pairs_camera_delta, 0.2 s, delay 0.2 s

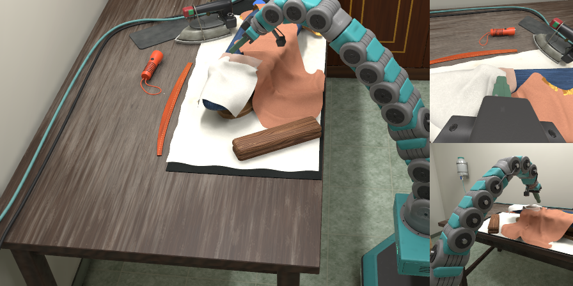R 60 -299 1968, -53 38 75, 45 -63 64, 0. Camera 2047, -7 -74 -67

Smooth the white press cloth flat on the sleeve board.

position x=+48 y=+28 z=-32 rotation rx=-2.2 ry=+3.2 rz=-3.2
